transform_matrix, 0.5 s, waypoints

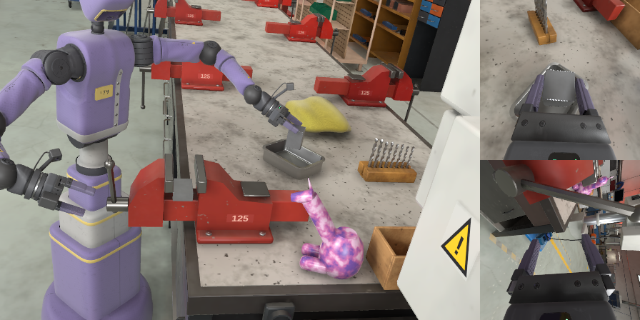R 418 -341 136, 66 65 -38, 44 8 90, 68. L 536 410 149, 85 30 -43, 33 -94 0, 50. Camera 1187 -890 754, -49 74 -46, 80 59 11
right matrix: -0.615 0.437 0.657 0.418 0.753 0.077 0.654 -0.341 0.235 0.896 -0.376 0.136; gripper: 0.068
left matrix: 0.404 0.335 0.851 0.536 0.147 -0.942 0.301 0.410 0.903 0.004 -0.430 0.149; gripper: 0.050

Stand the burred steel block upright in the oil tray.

right matrix: -0.615 0.436 0.657 0.417 0.752 0.073 0.655 -0.342 0.237 0.897 -0.373 0.136
left matrix: 0.394 0.356 0.847 0.535 0.152 -0.934 0.323 0.419 0.906 0.001 -0.422 0.147; gripper: 0.037
